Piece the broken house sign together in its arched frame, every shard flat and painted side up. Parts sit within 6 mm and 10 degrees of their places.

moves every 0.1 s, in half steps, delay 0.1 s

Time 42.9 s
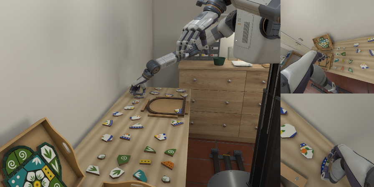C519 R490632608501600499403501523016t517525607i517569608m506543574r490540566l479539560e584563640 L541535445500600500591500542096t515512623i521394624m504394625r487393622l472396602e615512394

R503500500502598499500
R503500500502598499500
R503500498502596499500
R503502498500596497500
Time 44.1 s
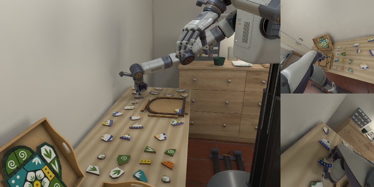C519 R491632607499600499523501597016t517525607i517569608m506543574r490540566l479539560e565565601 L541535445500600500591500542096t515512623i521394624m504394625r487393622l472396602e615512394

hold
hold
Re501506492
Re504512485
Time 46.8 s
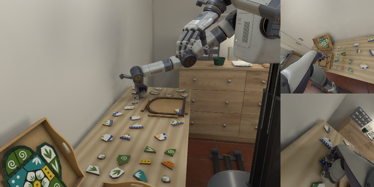C519 R491636608500600499523501597011t517528606i518564607m506543571r490540563l479539557e566567594 L541535445500600500591500542096t515512623i521394624m504394625r487393622l472396602e615512394

Rt500506498i501493498m500500497r500501498
hold
R500500500t501507497i502492497m500501498r499501498l500501498
R500496500t501508496i502491496m500501498r499501498
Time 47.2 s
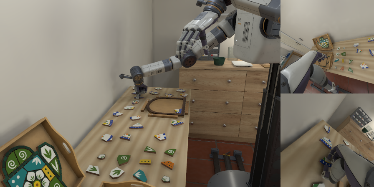C519 R491636608499600499523501597011t517528607i518564608m506543568r490541561l479540555e566567594 L541535445500600500591500542096t515512623i521394624m504394625r487393622l472396602e615512394

R500486500
R500476500t500510496i501490496m500501498r500501498l500501498
R502472499500492500500
R508476497500478500500m500501498r500501498
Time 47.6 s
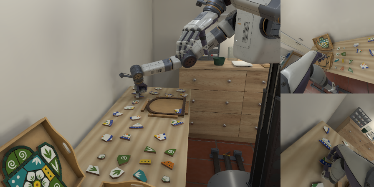C519 R491633608499600499523501597011t518528607i518564608m506544566r490542559l478541553e566568596 L541535445500600500591500542096t515512623i521394624m504394625r487393622l472396602e615512394

R518484494500456500500
R530492490500432500500
R538496487500414500500
R538496484500408500500
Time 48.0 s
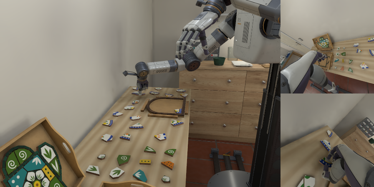C519 R495630606500600499494501600011t517528607i517564609m506545564r490543557l478542552e576577605 L541535445500600500591500542096t515512623i521394624m504394625r487393622l472396602e615512394

R537498483500408500500
R537500483500408500500
R537500483500408500500
R538500484497408500500
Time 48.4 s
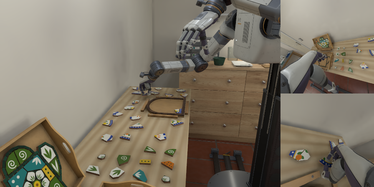C519 R503630603501600500434500575011t517528607i517564609m506545564r490543557l478542552e593582624 L541535445500600500591500542096t515512623i521394624m504394625r487393622l472396602e615512394

R537498486497408500500e549462593
R537498486498408501500e538450589
R537498486498408501500e528442579
R537500486497408500500e516436570
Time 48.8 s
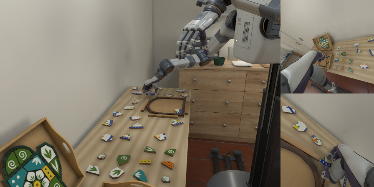C519 R511630600501600501402501519011t517528607i517564609m506545564r490543557l478542552e604576642 L541535445500600500591500542096t515512623i521394624m504394625r487393622l472396602e615513394

R534498485497410500500
R532498486497410500500
R531498488498414501500
R529500492498418501500
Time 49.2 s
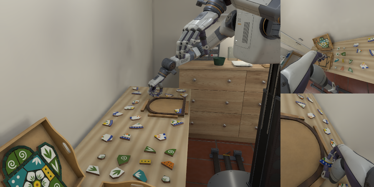C519 R520630596501600501414501448011t517528607i517564609m506545564r490543557l478542552e605560656 L541535445500600500591500542096t515512623i521394624m504394625r487393622l472396602e615513394

R529502489497418500500
R529502489499416498500
R529502486499416498500
R523502488498432501500
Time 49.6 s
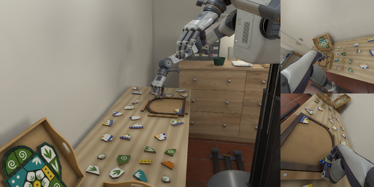C519 R526630594501600501451501413011t517528607i517564609m506545564r490543557l478542552e602557656 L541535445500600500591500542096t515512623i521394624m504394625r487393622l472396602e615513394

R514502492498454501500
R506500498500478500500
hold
hold
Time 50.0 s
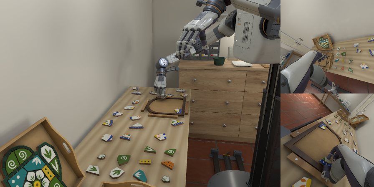C519 R530631592500600501485501401011t517528607i517564609m506545564r490543557l478542552e598559654 L541535445500600500591500542096t515512623i521394624m504394625r487393622l472396602e615513394

hold
R500502497500498500500
R499506496
R499510496
R500512500
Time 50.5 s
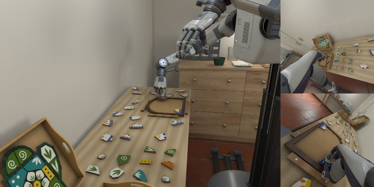C519 R530632592500600501486501401011t517528607i517564609m506545564r490543557l478542552e598559653 L541535445500600500591500542096t515512623i521394624m504394625r487393622l472396602e615513394

R501510502
R501508502
hold
R501502502
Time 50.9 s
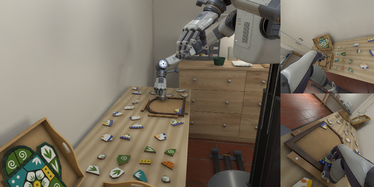C519 R530633592500600501486501401011t517528607i517564609m506545564r490543557l478542552e598560653 L541535445500600500591500542096t515512623i521394624m504394625r487393622l472396602e615513394

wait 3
Rt501505498i501495498
Rt500500501i500499500
Rt500498500i500502500
Rt500497500i500503500
hold
hold
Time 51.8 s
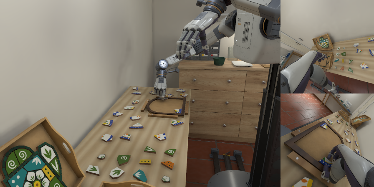C519 R530633592500600501486501401013t517527607i517565609m506545564r490543557l478542552e598560653 L541535445500600500591500542096t515512623i521394624m504394625r487393622l472396602e615513394

R500496500t500498500
R500486500t499498500e496488505
R493482510500506500500t498491500i498511499m500499504r500500502l500499501
R482484526500518500500t498492500i498510499m500498507r500500504l501497503
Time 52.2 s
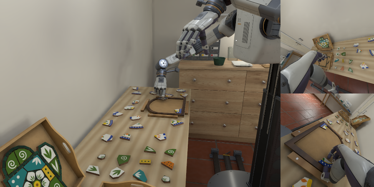C519 R530632592500600501486501401017t517524607i517567609m506545564r490543557l478542552e598559653 L541535445500600500591500542096t515512623i521394624m504394625r487393622l472396602e615513394

R462490550500536500500t499494500i499508499m500498508r500498506l500499503
R442494580500556500500m500500506r500500504l501498504
R427496600500568500500t501500500m500500504r500497504l501498503
R423498608500574500500r500499503l501499503
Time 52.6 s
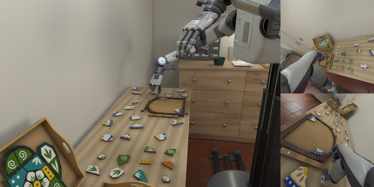C519 R521630605501600501457501410028t515517607i516577608m506543572r490542562l478539556e599556656 L541535445500600500591500542096t515512623i521394624m504394625r487393622l472396602e615512394

R423500608500576500500r500499503
R423500608501576502500
R422500607501576502500l500500501e479490495
R424500606501574502500l500500501
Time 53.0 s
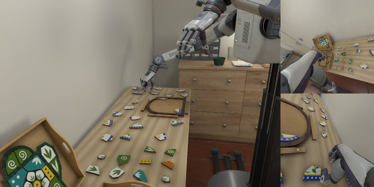C519 R505630627501600500417501444028t516517607i516577608m506543574r490540566l479539558e599555657 L541535445500600500591500542096t515512623i521394624m504394625r487393622l472396602e615512394

R422502607501576502500
R422506607501574502500
R431508592501566502500
R451512565503548500500
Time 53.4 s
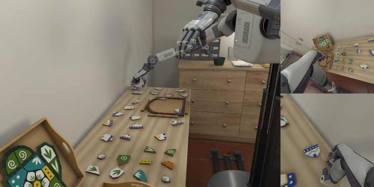C519 R490631649501600499400501494028t516517607i516577608m506543574r490540566l479539559e592555652 L541535445500600500591500542096t515512623i521394624m504394625r487393622l472396602e615512394

R471512538503528500500
R487508517503512500500
R495502504
hold
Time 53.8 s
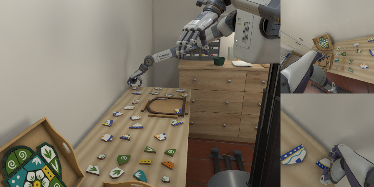C519 R484632656501600500401501512028t516517607i516577608m506543574r490540566l479539559e585556646 L541535445500600500591500542096t515512623i521394624m504394625r487393622l472396602e615512394

R499500498500500500500
R500502500
R500512500
R500522500
R502522499
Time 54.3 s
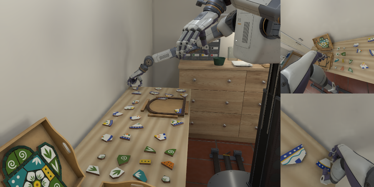C519 R484633656501600500401501512028t516517607i516577608m506543574r490540566l479539559e585556646 L541535445500600500591500542096t515512623i521394624m504394625r487393622l472396602e615512394

R501514502
hold
hold
hold
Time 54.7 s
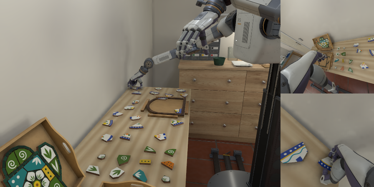C519 R484636656501600500401501512028t516517607i516577608m506543574r490540566l479539559e584558644 L541535445500600500591500542096t515512623i521394624m504394625r487393622l472396602e615512394

Rt501511499i501488500
Rt500503499i500497499
Rt500504500i500496500
Rt500502499i501497498
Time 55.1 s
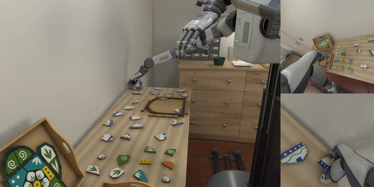C519 R484636656500600500401500512023t517520607i516573608m506543574r490540566l479539559e584558644 L541535445500600500591500542096t515512623i521394624m504394625r487393622l472396602e615512394

Ri501496499m500500498r500500498l500501499
Rt500503499m500500497r500500497l500501498
Rt500505499i501494499m500500497
Rm500500497r500500497l501500498
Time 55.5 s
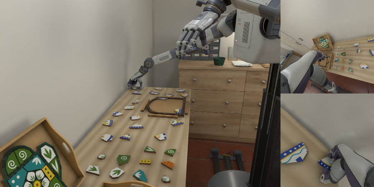C519 R484636656501600500401501512023t517520607i517573608m506543572r490541564l478539558e584558644 L541535445500600500591500542096t515512623i521394624m504394625r487393622l472396602e615512394

Rt500507498i500493498m500500497r500500497l501501498
hold
Rt500508497i501492497m500500497r500501497l500500498
Rt500509497i501491497m500500497l500500498
R500496500
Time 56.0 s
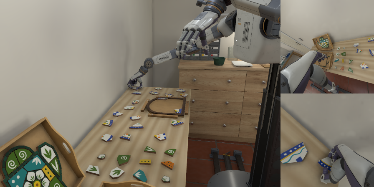C519 R484636656500600500401501512023t517520607i516573608m506543568r490541561l479540555e584558644 L541535445500600500591500542096t515512623i521394624m504394625r487393622l472396602e615512394

R500490500t501510497i502490496m500501498r500501498l500501498
R500480500
R500474497500498500500t501511497i502489496m500501498r500501498l500501498
R507474485500486500500
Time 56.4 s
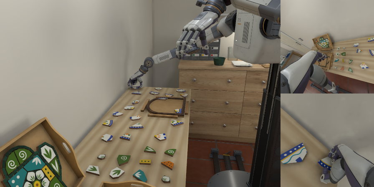C519 R484634656501600500401501512024t517520607i517573608m506544565r490542558l478541553e584557645 L541535445500600500591500542096t515512623i521394624m504394625r487393622l472396602e615512394

R515478469500470500500
R526486444500444500500m500500499r499501499
R538492423499424498500
R541496410499412498500
